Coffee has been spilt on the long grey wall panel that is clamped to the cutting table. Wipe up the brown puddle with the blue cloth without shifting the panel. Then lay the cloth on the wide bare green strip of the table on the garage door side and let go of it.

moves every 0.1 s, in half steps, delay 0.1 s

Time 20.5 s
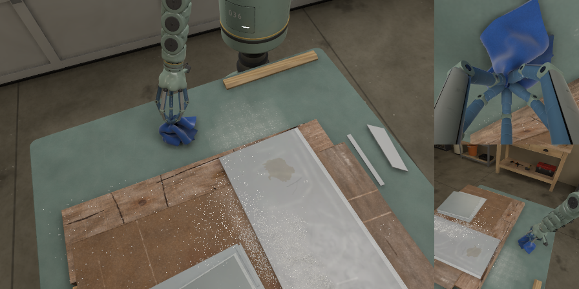C558 R440738425480593468513470406006t500491690i510497690m505507691r494509691l493498692e469617467

R466542479497510501500
R476532481497508501500
R486518487
R492508488
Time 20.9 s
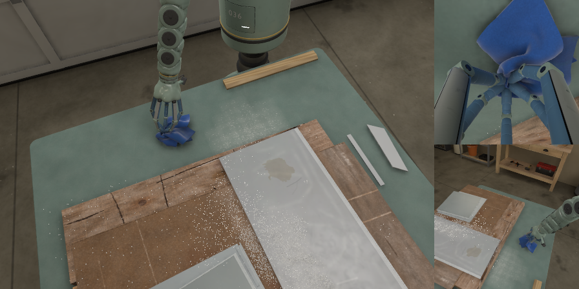C558 R436745423478592467509468406006t500491690i510497690m505507691r494509691l493498692e465624466

hold
hold
hold
R498502495t500530483i458514473m474464472r528462471l546515469
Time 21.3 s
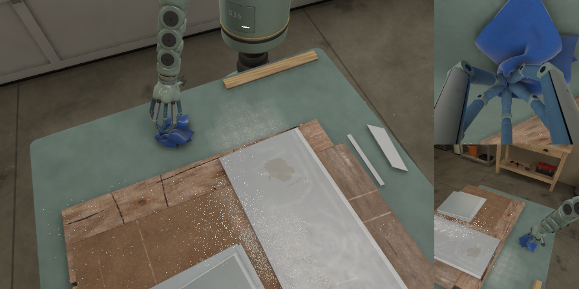C558 R435745422478592466509468406006t500491690i510497690m505507691r494509691l493498692e465625466

R497498497t500504494i485505490m491488490r510486489l516505488
R497496497t500474501i524492500m516522500r486520500l475492499
R498494495t500464502i540487501m526536501r475534500l460487500
R500488496t500456502i543486502m529539502r473537501l453485501
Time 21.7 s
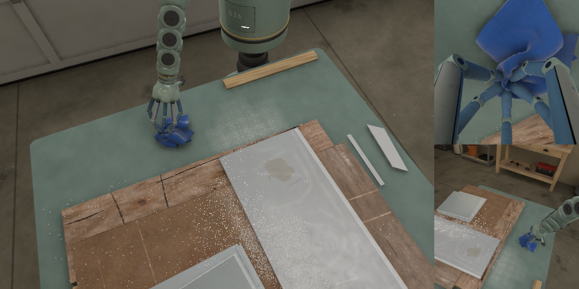C558 R435744422478592466509468406032t500475690i520493689m512516689r487518690l481494690e465624466

R497482497t500476500i534489500m520527500r486519500l476492500
R495468496t500493500i522493499m505506500r497504500l494498500
R494454498t500503501m497496501r502498501
R496436498i500500501
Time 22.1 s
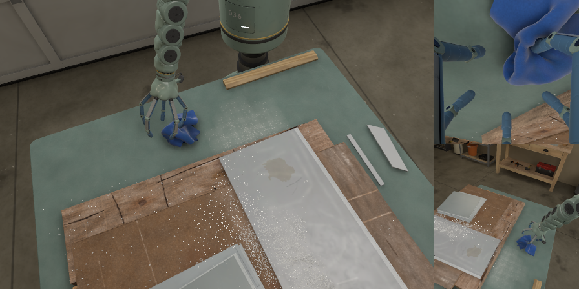C558 R434738421478592467509468406101t500444691i563480690m535548691r467545691l448483691e467621466

R496422498t500502500i490503501
R498414499i488504501
R502414501i491503501
R500418500
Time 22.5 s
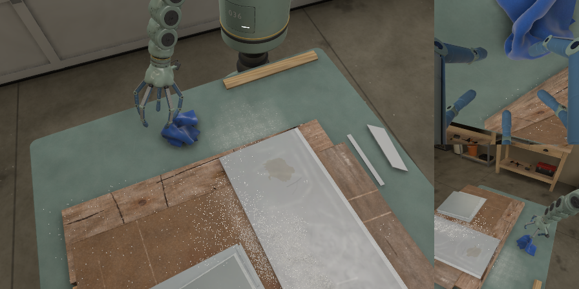C558 R433720421477592467509468406094t500447692i552483691m532544692r469543691l449483691e472605469

R502432501
R500448500
R500464500
R502480501
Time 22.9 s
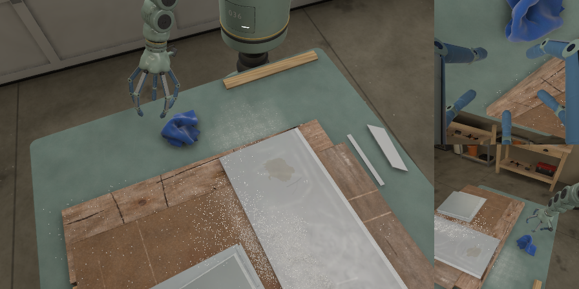C558 R433709421477592467509468406094t500447692i551484692m532544692r469543691l449483691e475597471

hold
hold
hold
hold
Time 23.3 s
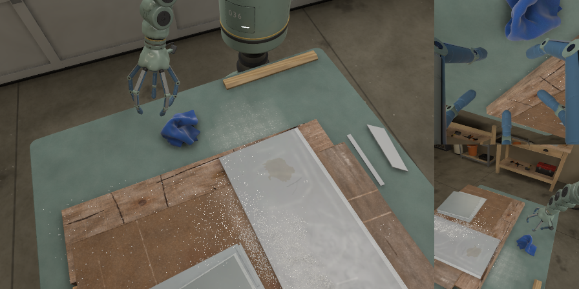C558 R433707421478592467509468405094t500447692i551484692m532544692r469543691l449483691e475595472

hold
hold
hold
hold
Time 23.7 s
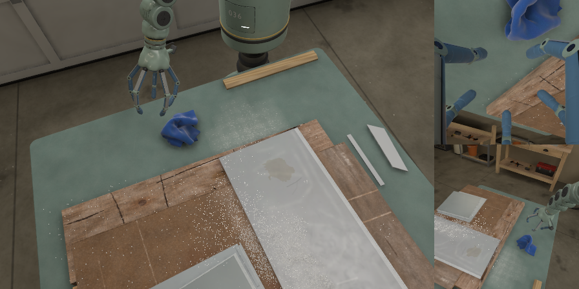C558 R433707421478592467509468406094t500447692i551484692m532544692r469543691l449483691e475595472

hold
hold
hold
hold
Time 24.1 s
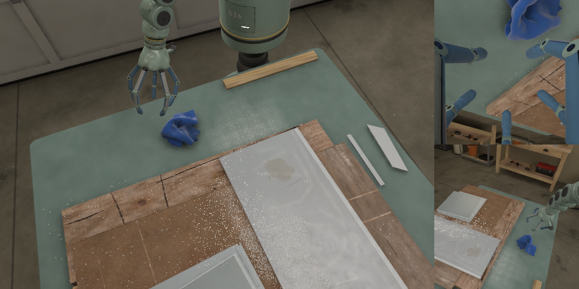C558 R433707421478592467509468406094t500447692i551484692m532544692r469543691l449483691e475595472

hold
hold
hold
hold
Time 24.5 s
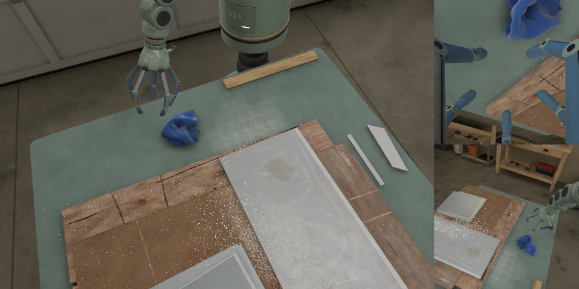C558 R433707421478592467509468406094t500447692i551484692m532544692r469543691l449483691e475595472

done
